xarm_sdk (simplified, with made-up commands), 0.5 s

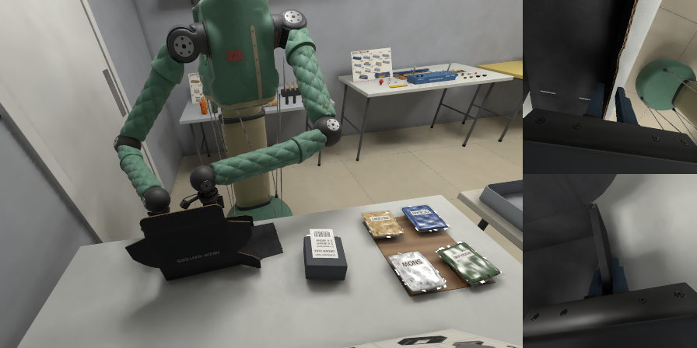R 680 -467 27, 55 -5 -83, -9 -100 0, 9. L 602 -283 59, -1 1 -100, -100 9 1, 20. Base. Camera 1260 -243 709, -79 19 -58, 28 96 -8
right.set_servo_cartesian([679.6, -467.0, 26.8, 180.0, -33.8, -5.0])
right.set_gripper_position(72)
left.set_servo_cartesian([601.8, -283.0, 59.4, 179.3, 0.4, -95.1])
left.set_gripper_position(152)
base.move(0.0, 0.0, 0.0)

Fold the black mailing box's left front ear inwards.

right.set_servo_cartesian([679.3, -466.2, 25.0, 180.2, -35.0, -5.1])
right.set_gripper_position(0)
left.set_servo_cartesian([598.5, -263.3, 101.6, 178.5, -0.1, -89.8])
left.set_gripper_position(98)
